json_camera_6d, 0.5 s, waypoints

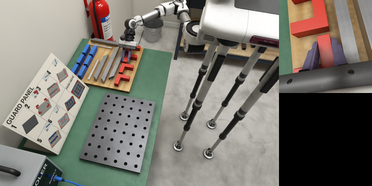R -89 -216 1323, -16 96 23, -97 -19 13, 25. Base. Camera 999, 0 -58 -82
{"arm": {"position": [-0.089, -0.216, 1.323], "rotation": [-0.167, 0.206, -0.964, -0.973, -0.194, 0.127], "gripper": 0.025}, "base": [0.000, 0.000, 0.000]}

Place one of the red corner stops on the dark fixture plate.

{"arm": {"position": [-0.089, -0.232, 1.300], "rotation": [-0.167, 0.207, -0.964, -0.973, -0.195, 0.127], "gripper": 0.000}, "base": [0.000, 0.000, 0.000]}
